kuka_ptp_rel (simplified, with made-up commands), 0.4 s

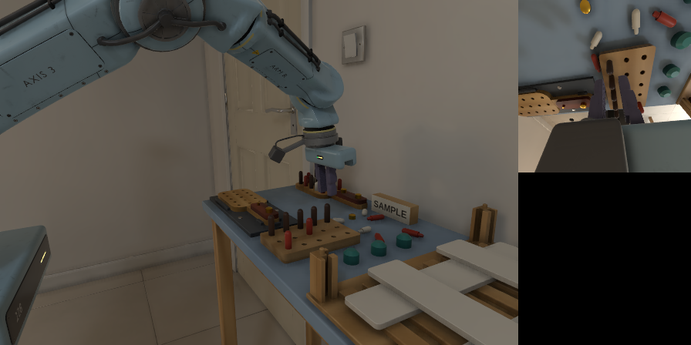R joints 24 59 45 72 -64 70 3, 712 -14 92, 10 1 -99, 7 -100 0, 19. Torso joints 500. Base. Camera 341 -554 278, 38 90 -23, 92 -40 -4

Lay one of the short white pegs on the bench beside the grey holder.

PTP_REL {A1 -5.81, A2 11.31, A3 -4.95, A4 -25.14, A5 -0.48, A6 14.69, A7 -20.72}
